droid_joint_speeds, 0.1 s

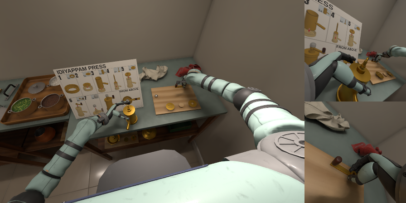R joints 44 45 -57 59 48 -51 74, 587 -368 25, 0 0 -100, 94 -35 0, 9, tips 13 27 104, 20 45 105, 5 51 105. L joints 10 28 -32 97 93 -32 25, 411 40 114, -11 -93 -35, -99 12 0, 81, tips 13 9 103, 20 -88 105, 5 -88 105. Torso joints 362. Base. Head -13 54. Camera 77 -16 662, 55 -13 -83, -22 -98 1

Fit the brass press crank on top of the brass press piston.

[0.00, 0.00, 0.00, 0.00, 0.00, 0.00, 0.00, 1.00, 0.000, 0.000, 0.000, 0.000, 0.000, 0.000, 0.000, 0.000, 0.000, 0.00, 0.00, 0.00, 0.00, 0.00, 0.00, 0.00, 0.06, -0.004, -0.094, 0.010, -0.003, 0.046, 0.012, -0.001, 0.051, 0.001, 0.000, 0.000, 0.000, 0.00, 0.00, 0.00]
